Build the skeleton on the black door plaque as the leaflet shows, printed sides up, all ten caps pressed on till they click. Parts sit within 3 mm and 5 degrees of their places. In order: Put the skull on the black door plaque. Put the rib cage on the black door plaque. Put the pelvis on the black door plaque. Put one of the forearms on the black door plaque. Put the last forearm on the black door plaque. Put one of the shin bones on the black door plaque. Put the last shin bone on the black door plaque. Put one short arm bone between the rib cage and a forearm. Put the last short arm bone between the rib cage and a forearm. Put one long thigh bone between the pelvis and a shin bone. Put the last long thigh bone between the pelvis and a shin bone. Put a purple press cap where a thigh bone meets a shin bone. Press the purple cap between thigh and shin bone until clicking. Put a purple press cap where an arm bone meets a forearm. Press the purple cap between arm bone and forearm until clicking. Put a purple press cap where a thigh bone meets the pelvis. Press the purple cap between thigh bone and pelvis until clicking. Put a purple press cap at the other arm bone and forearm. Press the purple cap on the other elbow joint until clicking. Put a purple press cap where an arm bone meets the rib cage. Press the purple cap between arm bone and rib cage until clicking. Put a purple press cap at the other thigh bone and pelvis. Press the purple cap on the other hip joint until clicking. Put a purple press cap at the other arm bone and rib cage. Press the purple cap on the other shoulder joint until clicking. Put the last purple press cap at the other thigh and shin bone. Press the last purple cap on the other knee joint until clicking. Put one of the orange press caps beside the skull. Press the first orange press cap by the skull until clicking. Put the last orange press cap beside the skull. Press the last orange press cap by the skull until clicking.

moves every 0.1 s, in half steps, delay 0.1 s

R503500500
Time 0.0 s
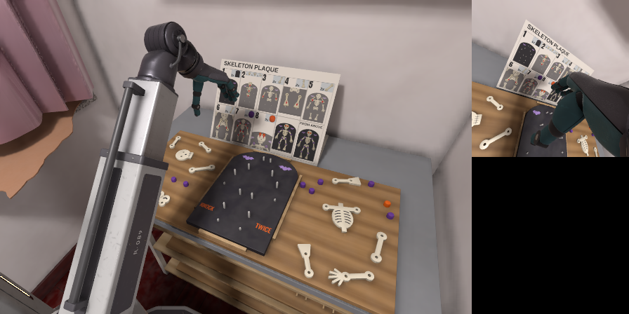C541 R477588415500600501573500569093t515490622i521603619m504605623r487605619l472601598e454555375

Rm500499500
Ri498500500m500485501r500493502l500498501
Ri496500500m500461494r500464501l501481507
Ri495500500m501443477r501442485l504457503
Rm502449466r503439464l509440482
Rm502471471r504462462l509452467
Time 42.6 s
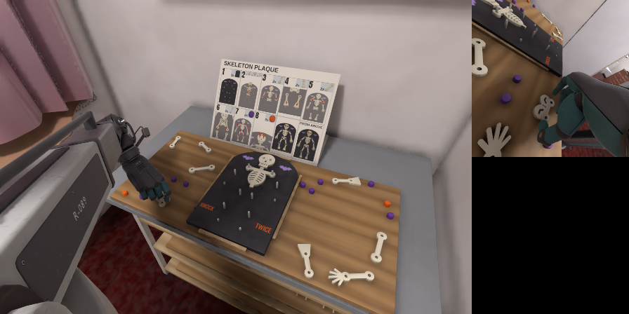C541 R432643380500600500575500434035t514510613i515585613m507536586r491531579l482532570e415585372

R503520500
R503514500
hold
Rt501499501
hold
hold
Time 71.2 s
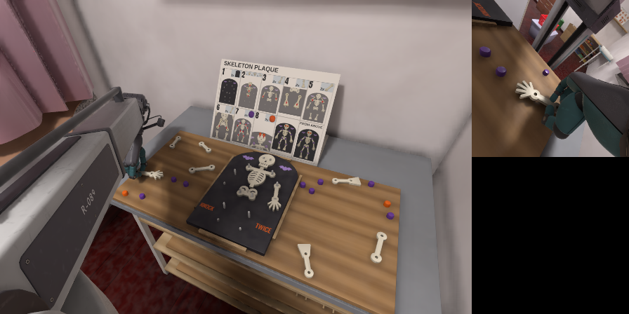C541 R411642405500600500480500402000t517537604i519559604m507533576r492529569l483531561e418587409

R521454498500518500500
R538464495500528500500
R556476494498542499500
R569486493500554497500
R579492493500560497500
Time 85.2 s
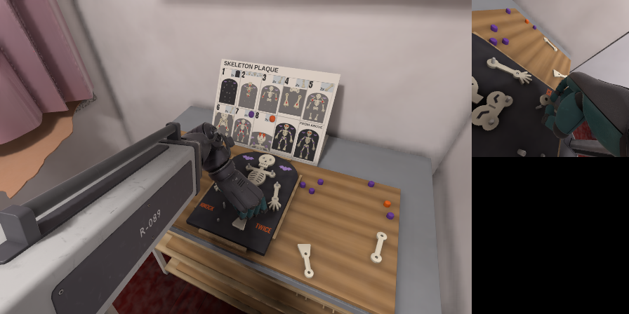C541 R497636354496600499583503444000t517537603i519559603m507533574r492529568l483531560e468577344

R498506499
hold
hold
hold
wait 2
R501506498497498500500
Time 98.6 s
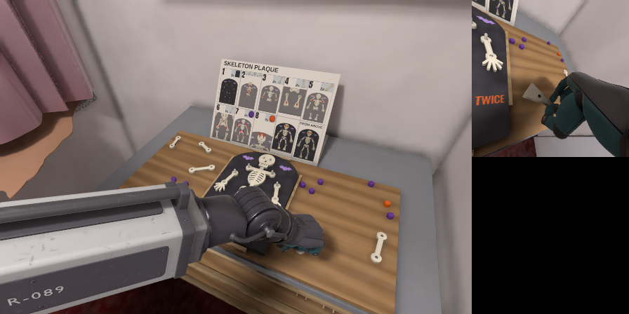C541 R524634330499600499591501541000t518536604i519558604m507533575r492529568l483531560e479576306

R464500533503436502500
R456500530502436504500
R450500528502436504500
R449500530502434504500
R452500529502436504500
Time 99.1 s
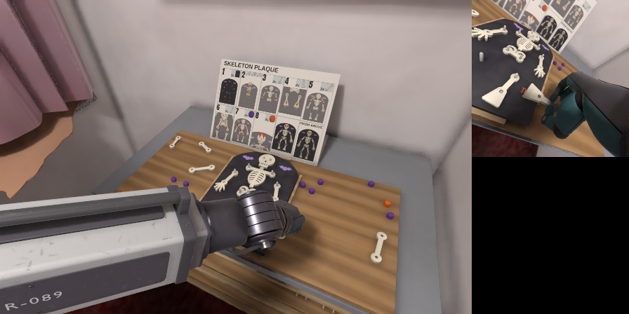C541 R512634338498600499554501584000t518536604i519558604m507533575r492529568l483531560e479576304

R456502530500436503500
R459502532500436503500
R461502534501436506500
R461502534501436506500
R461502534499434504500
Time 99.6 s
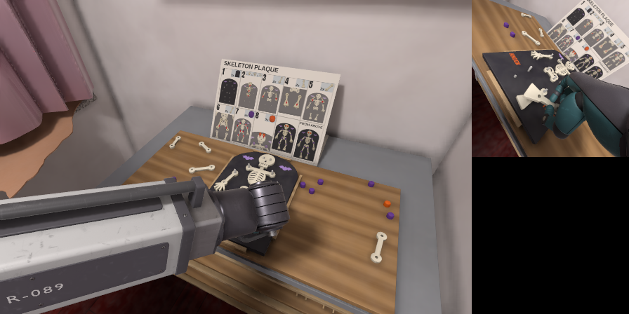C541 R501634346498600498499502600000t518536604i519558604m507533575r492529568l483531560e484576308

R461502534498436503500
R461502534498436503500
R462500532499436504500
R461500534499434504500
R461502534499436502500
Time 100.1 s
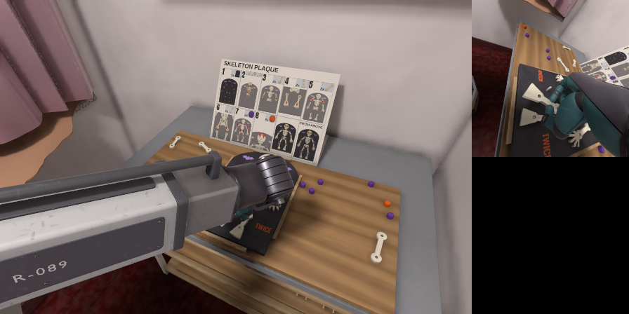C541 R489634356499600496439503579000t518536604i519558604m507533575r492529568l483531560e489577325

R462502532499438502500
R463502530498442503500
R471510526498452503500
R479518519499464502500
R487518511499478502500
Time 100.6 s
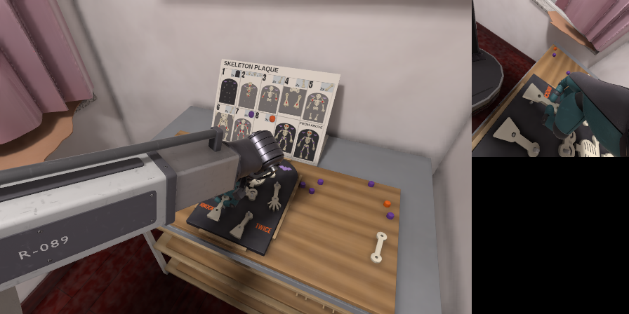C541 R481635363501600494411503546000t518536604i519558604m507533575r492529568l483531560e488578340

R495512504500490500500
hold
hold
R502500501499500502500
hold
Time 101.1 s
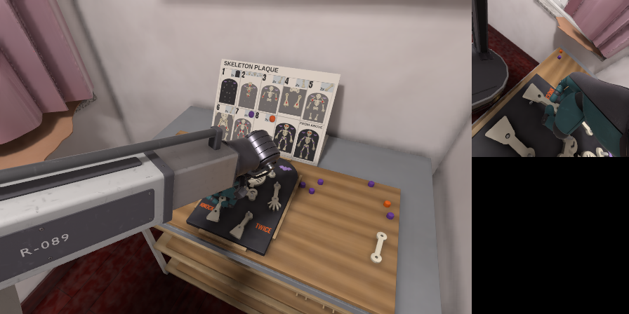C541 R480637364501600494408503539000t518536604i519558604m507533575r492529568l483531560e488580344

hold
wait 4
R505502496501500498500
R506504495503500500500
R503506495
R501506498
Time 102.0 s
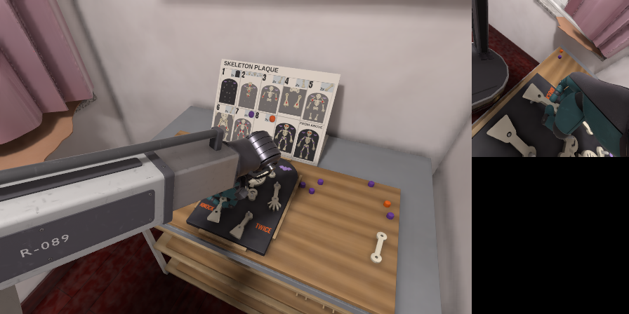C541 R480638363501600495408503539000t518536604i519558604m507533575r492529568l483531560e488581343

R503506500
R503506500
R502506501
R500506500
R500508500
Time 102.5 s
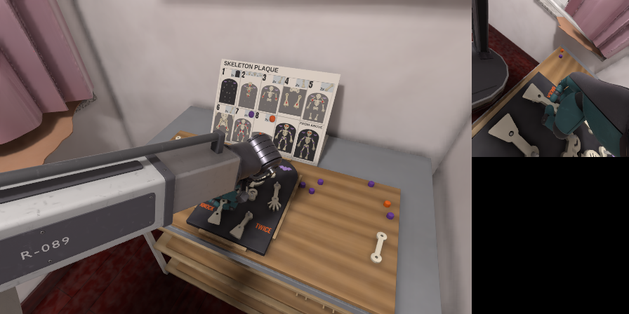C541 R480639363501600495408503539000t518536604i519558604m507533575r492529568l483531560e488582343

R503508500
hold
hold
R500500500
hold
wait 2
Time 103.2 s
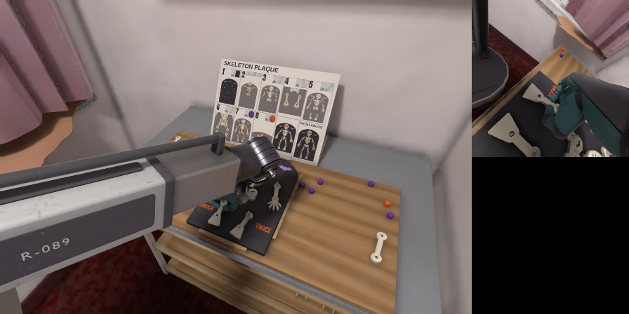C541 R480641363501600495408503539000t518536604i519558604m507533575r492529568l483531560e488583343

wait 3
R502508501
R500514500
R501518498
R503516500
R502512501
hold
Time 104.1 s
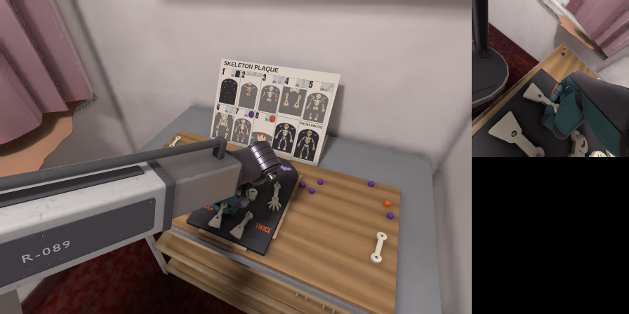C541 R480644363501600495408503539000t518536604i519558604m507533575r492529568l483531560e489586343

R500502500
hold
hold
Rt500501500m500500499l501500500
R503498500t500501500i500499499r500500499l501500500
Rt500499500i500501500m500500501r500500501l500500501
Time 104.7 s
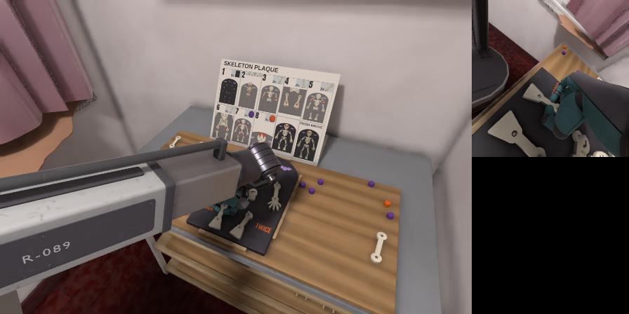C541 R480645363501600495408503539000t518536604i519558604m507533575r492529568l483531560e488587343

Rm500500501r500500501l500500501
R500500500t500499499i500501500r499500500
Rt500499499i500501500r500500499
Rt500496501i499503500
Rt499493500i499506501m500501503r500501502l500500502
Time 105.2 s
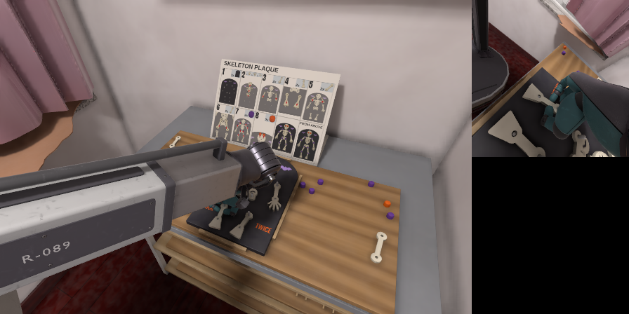C541 R480644363501600495408503539000t518534604i519560604m507533576r492529569l483531560e488586343

Rt500495501m500502505r500501503l500501504
Rt500499500m500502505r500500505l500501507
R502498501m500502505r500500505
R502490501r500501503l500500503
R503482500m500502505r500501502l500501502
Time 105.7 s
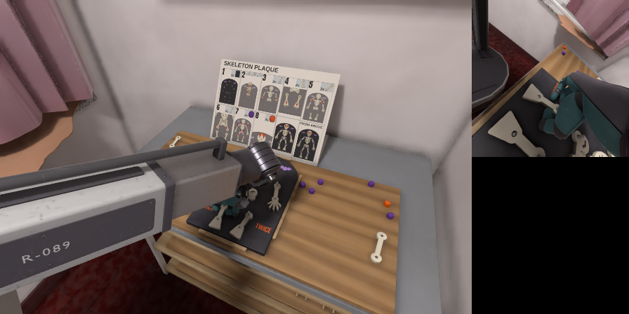C541 R480644363501600495408503539006t518530604i518566605m507535581r492529575l482532567e488586343

R503474500r500501502l500501502
R500470503r500501502l500501502
R498468506m500500502
R492474519l500500502
R480484538
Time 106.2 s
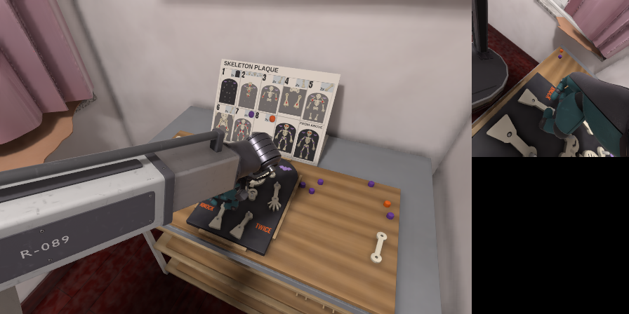C541 R480637363501600495408503539006t518530604i518566605m507536585r492531578l482533569e488580343

R467492563502498501500
R456496589
R447498608503498500500
R440500617503498500500
R438500621503498502500
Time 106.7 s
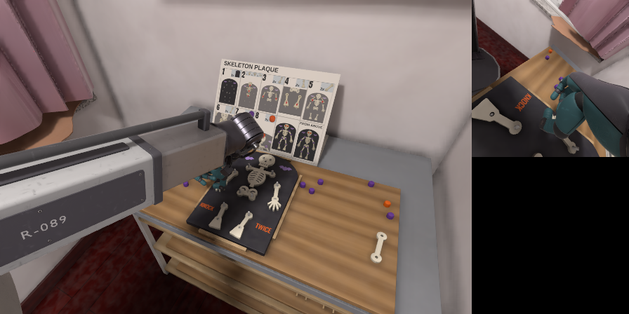C541 R470635382502600496407503538006t518530604i518566605m507536587r492531578l482532570e481579359

R438500621503498502500
R438500621504498501500
R438500621504498501500
R437500622504498501500
R439500623504498501500
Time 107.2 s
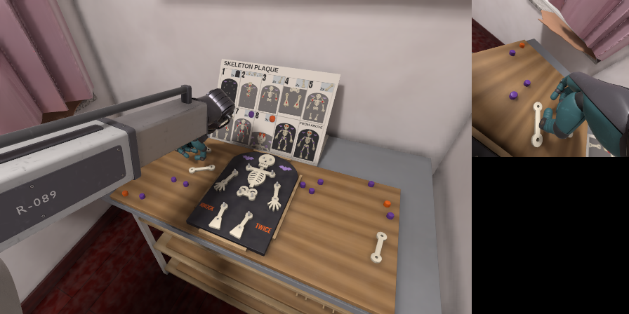C541 R452635417501600497406502535006t518530604i518566605m507536587r492531578l482532570e466579394

R441508620506498502500
R443522614
R447530602503498502500
R458530583
R472524556504500501500
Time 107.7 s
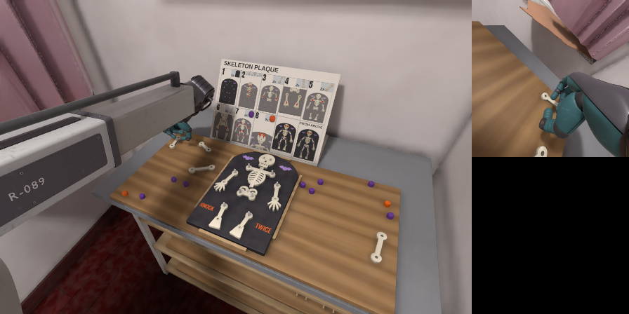C541 R438638444500600499406501533006t518530604i518566605m507536587r492531578l482532570e456583416

R485516531
R495508514
hold
hold
hold
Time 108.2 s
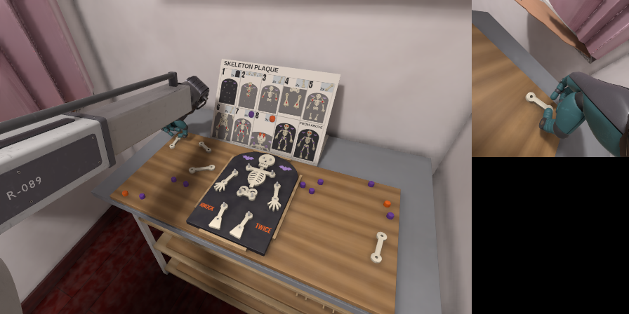C541 R433642453500600500406500533006t518530604i518566605m507536587r492531578l482532570e453587423

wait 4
R501498498
hold
hold
hold
R498504496500496500500
R496510495499494502500
R497516498
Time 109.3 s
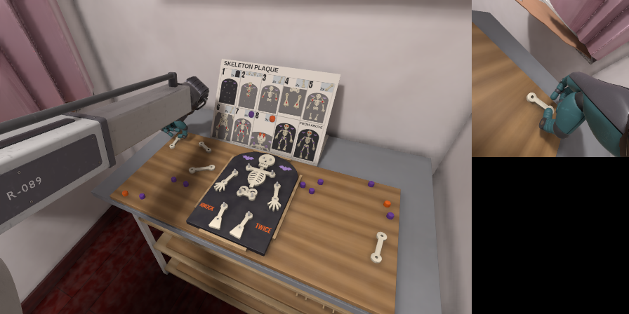C541 R433643452500600500405500532006t518530604i518566605m507536587r492531578l482532570e453587423

R500518500
R501518498
R501516498t500502500i500498500
R501514498t500505499i500495499
R503512500t500505500
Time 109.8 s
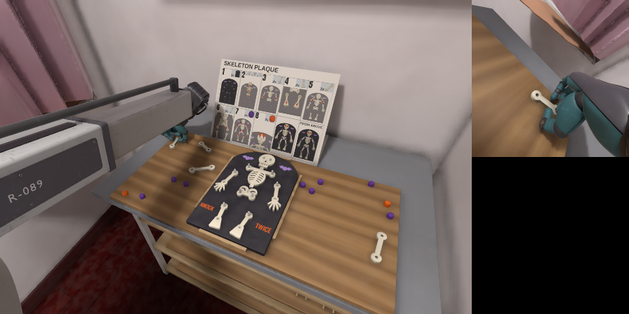C541 R432648452500600500405500531003t518532604i518564605m507536587r492531578l482532570e452592424

R503508500i501495499
hold
Rt500501500
Rt500502500i500496500
Rt500503500
Rt500499500i500500501
Rt500501498i500498499m500499498r500500498l501500499
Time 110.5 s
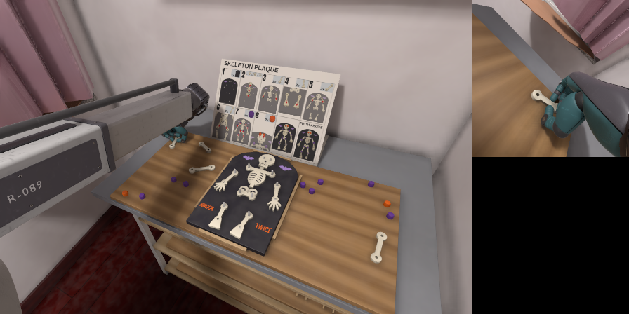C541 R432648452499600500405499531000t518536604i519560604m507536586r492531578l482532570e452592424

Rt500502498m500498496r500499496l501499496
Rt500503499i500497499m500498496
Rm500498496r500499496l501499496
R504502498m500498496r500499496l501499496
R504496498m500498496r500499496
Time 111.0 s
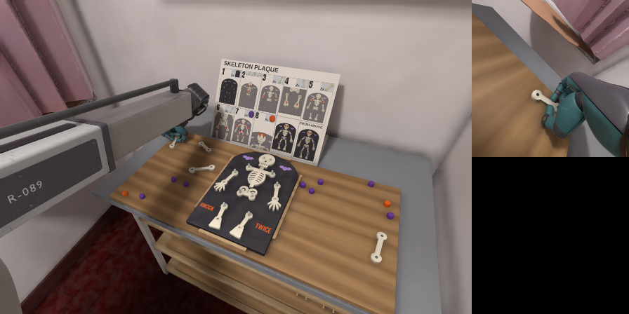C541 R432648452499600500405499531000t518536603i519560603m507534582r492530575l483531566e452593424

R504490498i501496499m500499496r500499496l501500497
R503480500t501503499m500499496r500499496l501500497
R503470500
R505458496500502500500t500504498m500500497r500500497
R510452493500504500500
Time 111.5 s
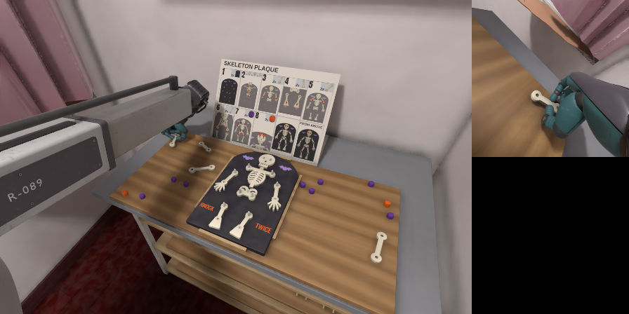C541 R433644452500600500405500531000t518536604i519559604m507532576r492529569l483531561e453589424

R527458480498510499500
R546468467498516499500r500500498
R571478450498524499500
R588488435498532499500
R597494427498536499500
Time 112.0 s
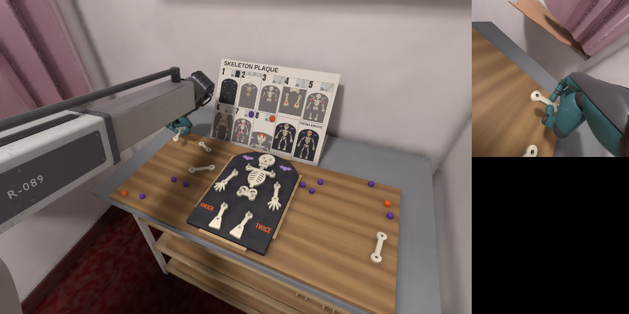C541 R444635443501600499411501545000t517537604i519559604m507532574r492529568l483531560e463580409

R602498423498536499500
R605498423498538499500
R605500423498538499500
R603500421498538499500
R602498423497538498500
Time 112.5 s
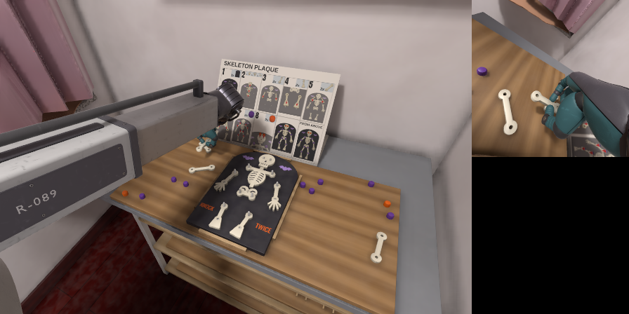C541 R468634425500600498428501570000t517537604i519559604m507532574r492529568l483531560e477579389

R601498425497536498500
R595500430498534499500
R578508443498528499500
R559514459498522499500
R535514476498512499500
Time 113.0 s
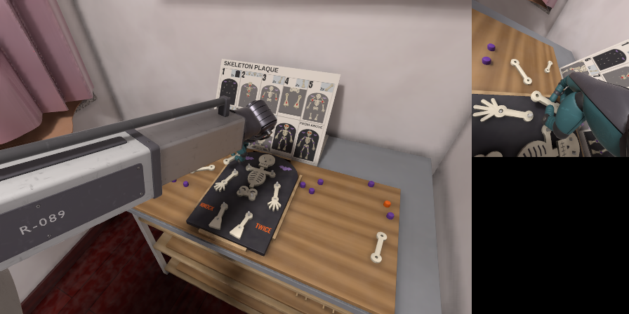C541 R492635406499600497454503589000t517537604i519559604m507532574r492529568l483531560e492579367

R519510487498506499500
hold
Rt501503499r499501498
hold
hold
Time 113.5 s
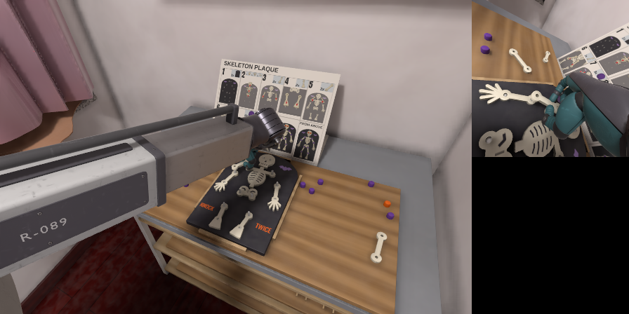C541 R497637403500600496459504591000t517537604i519559604m507532574r492529568l483531560e495581364

hold
hold
hold
R503502500498504499500
R503502500497508500500
R503504500
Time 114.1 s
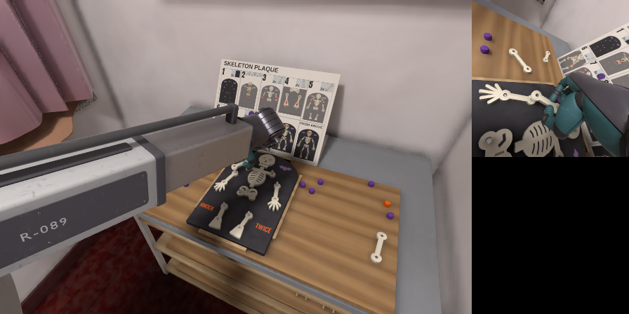C541 R497637403500600495461504592000t518536604i519559604m507532574r492529567l483531560e495581364

R501504498
R500506500
R500506500
R502506501
R503506500
